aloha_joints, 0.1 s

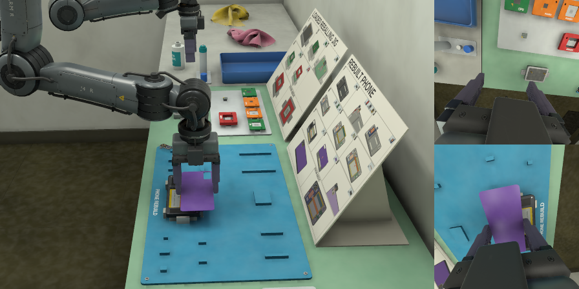R joints -13 -3 14 101 -13 -87 88, 344 -312 56, 1 0 -100, -100 -1 -1, 70. L joints -15 -3 14 117 11 -101 -28, 329 335 146, 2 -2 -100, -4 -100 2, 94. Torso joints 609. Base. Camera 358 -1350 706, 3 88 -47, 100 -3 -1
[-0.262, -0.056, 0.249, 2.043, 0.194, -1.763, -0.485, 1.00, -0.229, -0.050, 0.252, 1.767, -0.219, -1.525, 1.527, 0.75, 0.609, 0.000, 0.000, 0.000]

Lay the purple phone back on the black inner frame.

[-0.262, -0.056, 0.248, 2.043, 0.194, -1.762, -0.484, 1.00, -0.307, -0.049, 0.192, 1.817, -0.195, -1.500, 1.563, 0.73, 0.609, 0.000, 0.000, 0.000]
